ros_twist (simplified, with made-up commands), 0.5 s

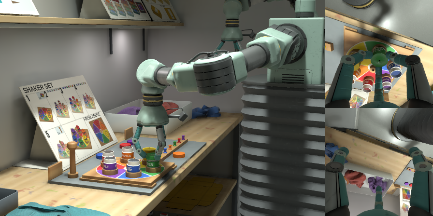R 408 -324 306, 0 0 -100, 0 100 0, 142, tips 0 -82 147, 71 41 147, -71 41 147. L 345 450 77, 0 0 -100, -85 53 0, 35, tips 0 26 145, 22 -12 145, -22 -13 146. Base. Camera -368 1642 447, 49 -86 -16, -87 -50 0

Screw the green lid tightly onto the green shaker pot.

right_twist: {linear: {x: 0.000, y: -0.001, z: 0.000}, angular: {x: 0.00, y: 0.00, z: 0.00}}
right_gripper: {position: 0.142}
right_thumb: {thumb_x: 0.000, thumb_y: 0.000, thumb_z: 0.000}
right_index: {index_x: 0.000, index_y: 0.000, index_z: 0.000}
right_middle: {middle_x: 0.000, middle_y: 0.000, middle_z: 0.000}
left_twist: {linear: {x: -0.002, y: -0.002, z: -0.005}, angular: {x: 0.00, y: -0.01, z: -1.93}}
left_gripper: {position: 0.020}
left_thumb: {thumb_x: 0.000, thumb_y: -0.005, thumb_z: -0.003}
left_index: {index_x: -0.006, index_y: 0.000, index_z: -0.002}
left_middle: {middle_x: 0.005, middle_y: 0.005, middle_z: -0.006}
cmd_vel: {linear: {x: 0.000, y: 0.000}, angular: {z: 0.000}}
